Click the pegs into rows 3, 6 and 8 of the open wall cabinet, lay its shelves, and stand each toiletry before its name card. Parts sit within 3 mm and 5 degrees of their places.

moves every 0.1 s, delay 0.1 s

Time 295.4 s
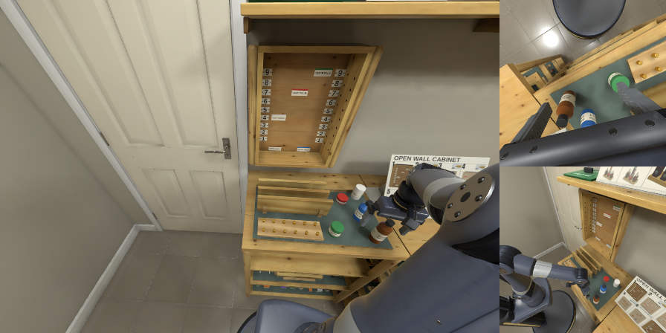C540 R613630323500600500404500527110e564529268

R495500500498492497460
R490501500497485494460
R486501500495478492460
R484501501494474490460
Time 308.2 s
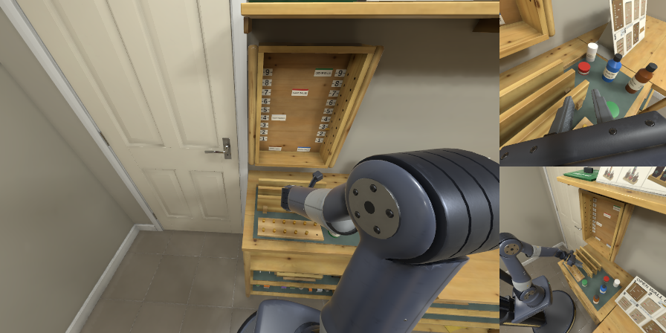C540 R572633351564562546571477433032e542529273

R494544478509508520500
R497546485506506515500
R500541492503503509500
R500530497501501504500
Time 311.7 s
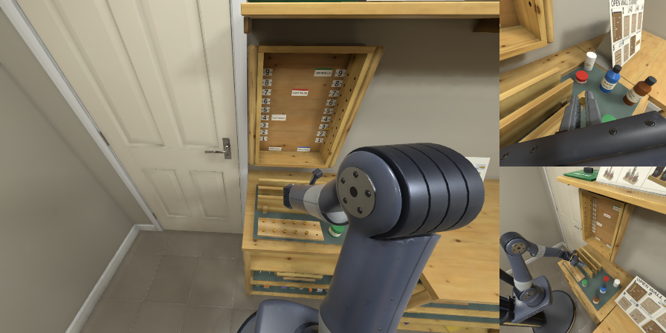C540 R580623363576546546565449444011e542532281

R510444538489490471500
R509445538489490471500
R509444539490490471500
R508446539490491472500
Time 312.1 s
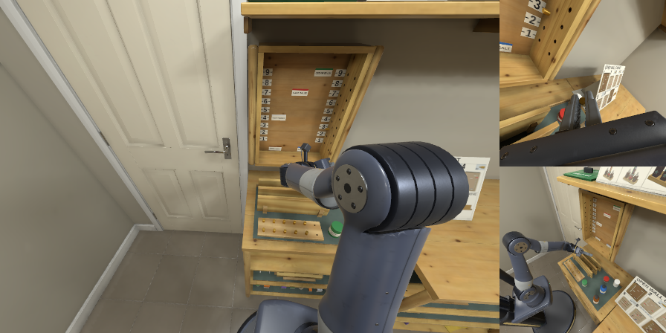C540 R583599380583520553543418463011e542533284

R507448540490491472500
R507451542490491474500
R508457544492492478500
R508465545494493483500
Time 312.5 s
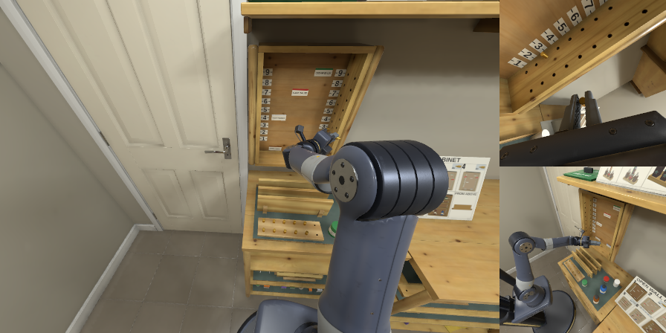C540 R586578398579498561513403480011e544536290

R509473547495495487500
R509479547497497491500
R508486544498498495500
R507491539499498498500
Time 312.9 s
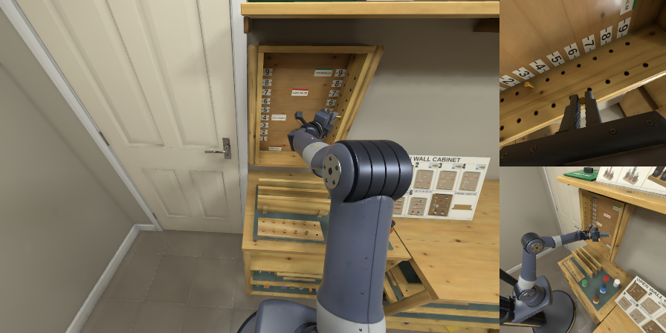C540 R590568418575491565500401486011e546543301

R506495528
R504498516
hold
R500500500
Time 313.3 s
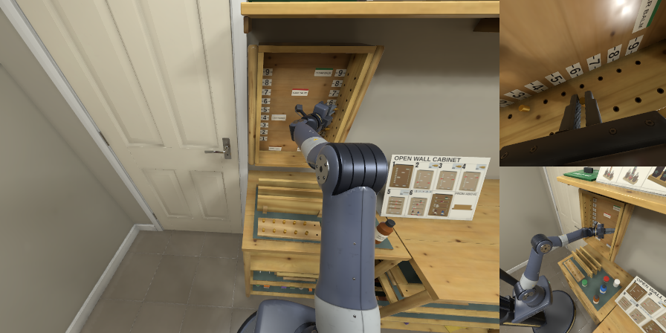C540 R592567427575490566499401486011e547548307

hold
hold
R501498507500499500500
R502496515500498500500
R503497518
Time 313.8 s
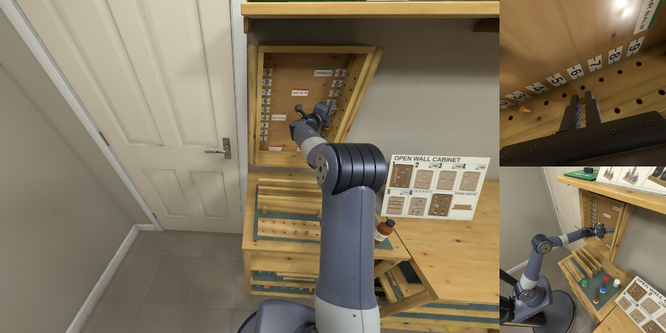C540 R592566430574490567499401486011e547550310

R503497517
R503497511
R505497504
R509498500
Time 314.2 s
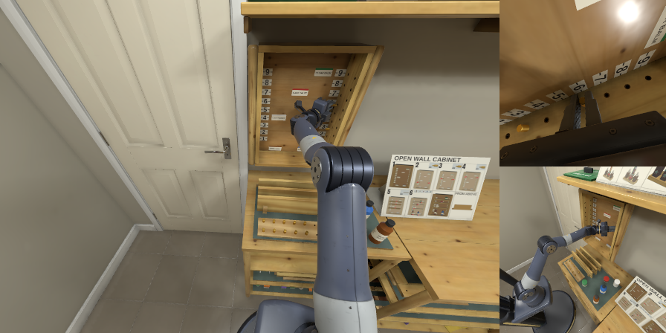C540 R593566436573491567500401487011e548555314

R513499498
R514499498
R515499498
R513499498
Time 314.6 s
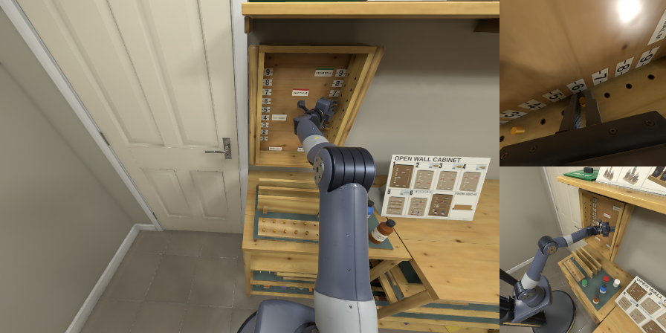C540 R596565436573490568499401487011e550554314

hold
R504499499
R501499499501501500500
R501499499
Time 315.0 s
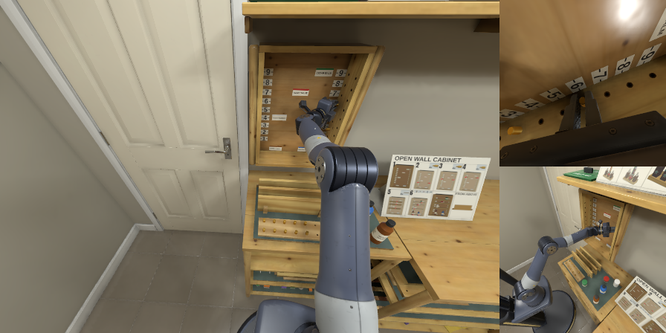C540 R597565436573490568499401486011e550554314

hold
hold
R501499498500500500500
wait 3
R500499499500500500521
hold
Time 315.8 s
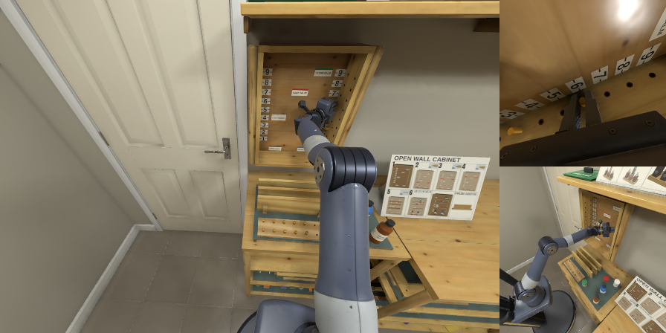C540 R596565436573490568499401486011e549555314

hold
R501499498
hold
hold
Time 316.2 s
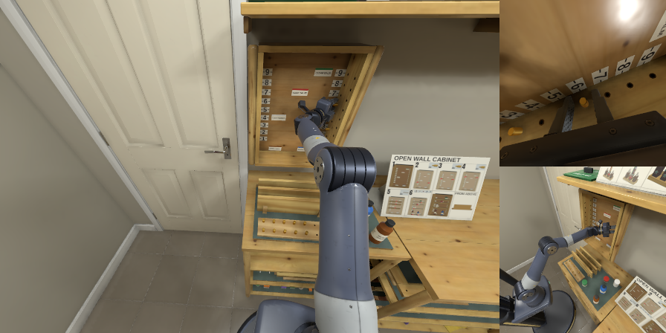C540 R596566436573490568499401486032e549554314

R498499496
R492500491
R485501481
R479502467
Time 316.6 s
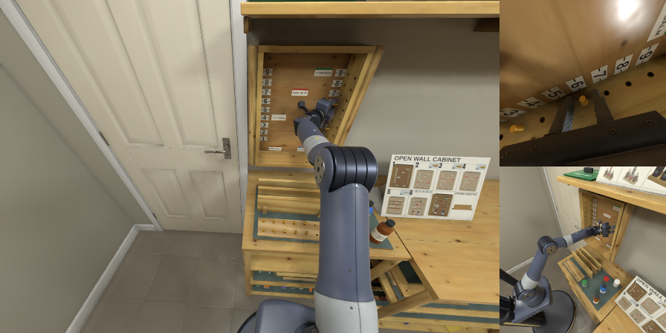C540 R594566434573490568499401486032e548551310

R478502454
R483503442501501502500
R489507437502502505500
R489514435503503509500
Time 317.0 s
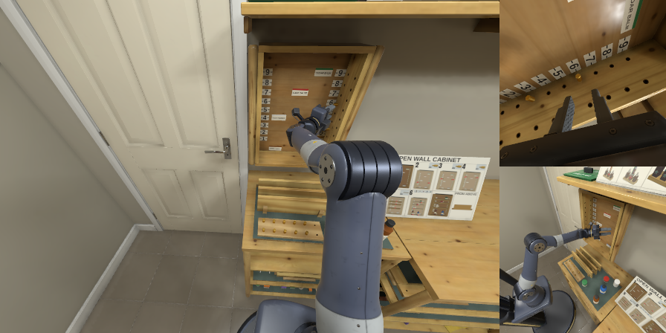C540 R585568413573490567501401485032e544538293

R488522437505505513500
R487531440507507519500
R486538444508509523500
R486543450509510526500
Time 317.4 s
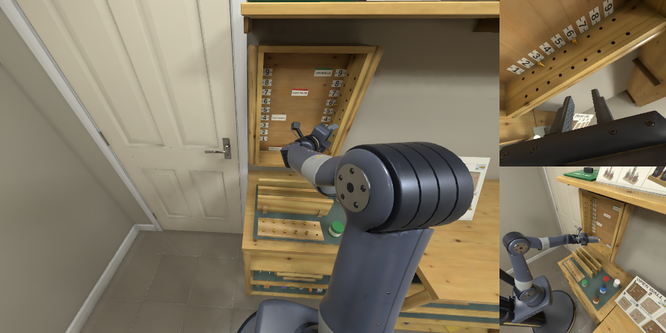C540 R579579386579502561521405476032e542531279

R486546455510510528500
R485547458511510529500
R484547459511510529500
R483549459511511530500
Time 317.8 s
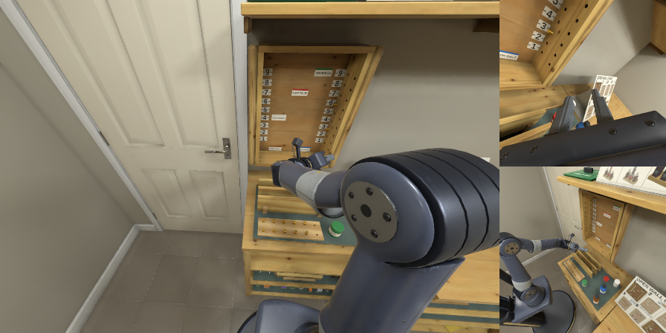C540 R573598367581526552552426457032e540529272

R483548459511511530500
R483547459510510530500
R483548460510509529500
R482550461510510529500
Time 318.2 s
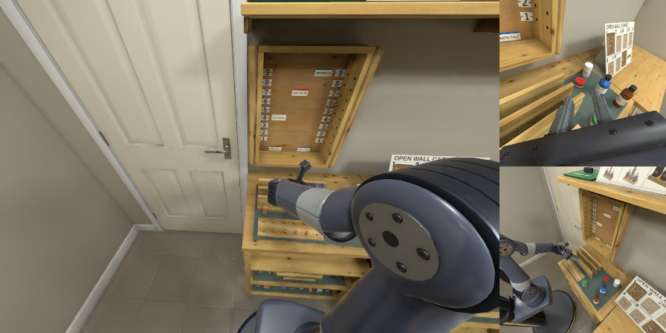C540 R565619349571552547569461438032e540527265

R483553465509509527500
R487556473508507522500
R492555482505505515500
R497547491502503509500
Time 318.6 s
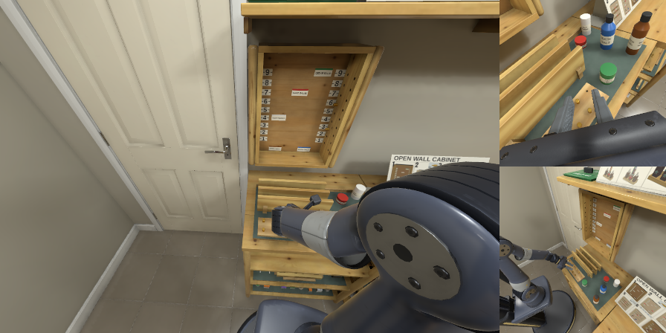C540 R558642336556568547568495427032e538529272

R500538496501502505500
R501525499
R501513500500500501500
R501505500
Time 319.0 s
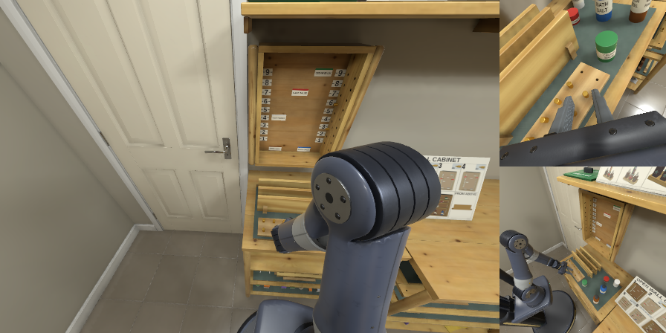C540 R558656334553571547566500425032e534534284

R501501499
hold
hold
R503504502500500500488
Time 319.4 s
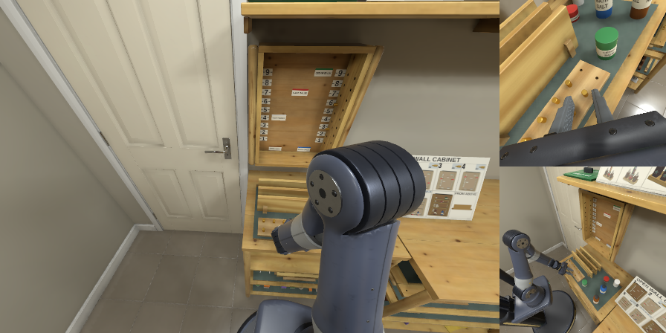C540 R558657334553571547567500425032e534534284

R506510505
R510517508
R512520509
R510517508
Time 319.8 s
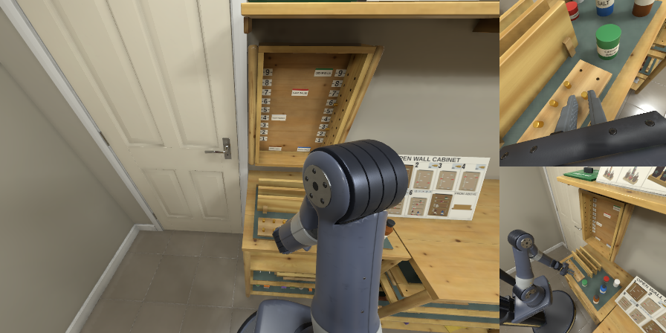C540 R561662337553571547567500425020e535539294

R507512505501500500481
R504506502
hold
hold
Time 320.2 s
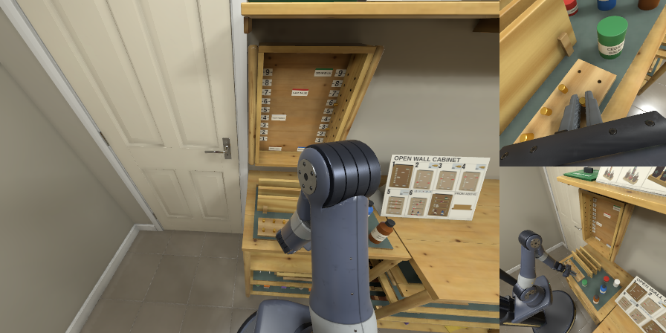C540 R564667339553570547567500425011e535542298

R501499500
R501491500
R501480500500500499500
R502466502499499495500
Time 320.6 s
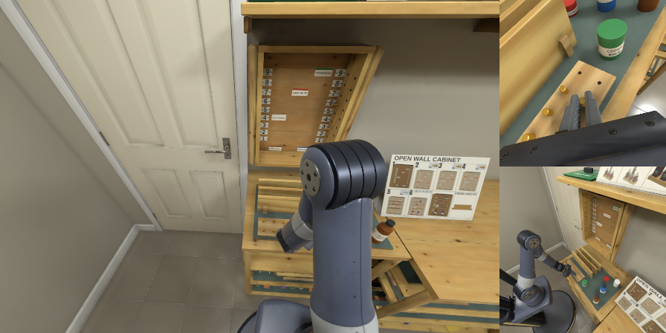C540 R564663339553570547567500425011e536539294

R503454504497498489500
R506444510496497482500
R509440518495496477500
R512439526494496475500
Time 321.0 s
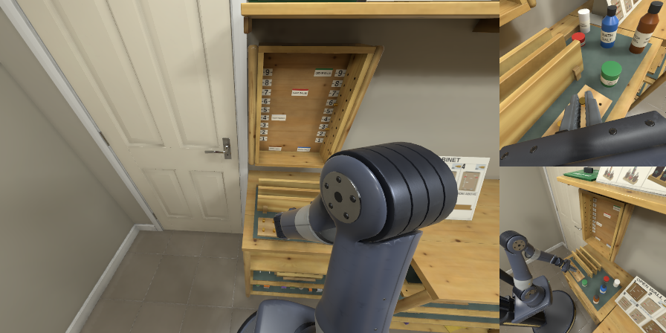C540 R566640344566559546568479430011e537531278

R513439531494496474500
R515441536494495473500
R517444540494495473500
R517444543494496473500
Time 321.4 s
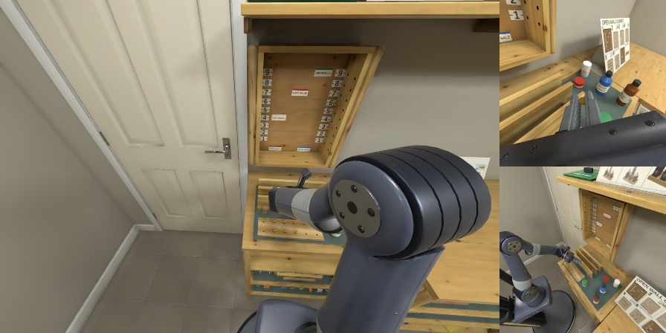C540 R572615359581535547558448438011e538531278

R516445542495496474500
R516445543495495474500
R516445543495494474500
R515445543494494474500
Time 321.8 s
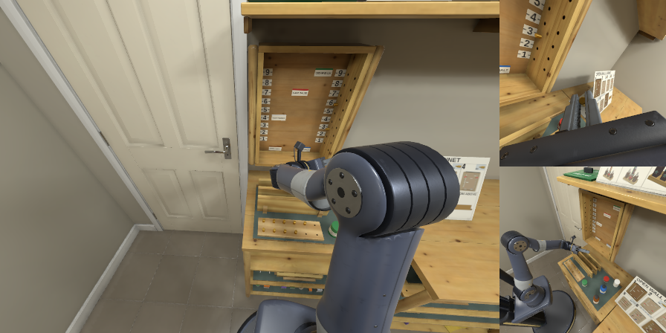C540 R579591378586507551538424447011e540533284

R514447543494495474500
R514449543495495476500
R513451544496495478500
R512457543497496482500
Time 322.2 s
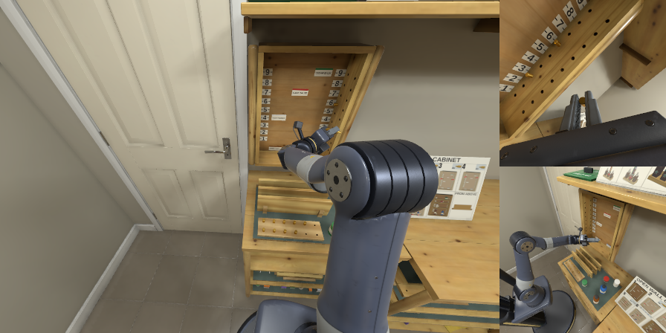C540 R584569397580482557512411456011e543536291

R511463544497497486500
R510468543498498490500
R509472543498498493500
R509478540499498496500
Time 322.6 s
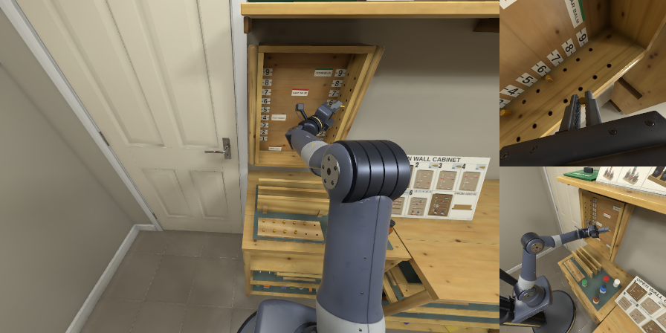C540 R589554416575473560499409459011e545543301

R508482535
R505488525500499499500
R503493514
R502497506
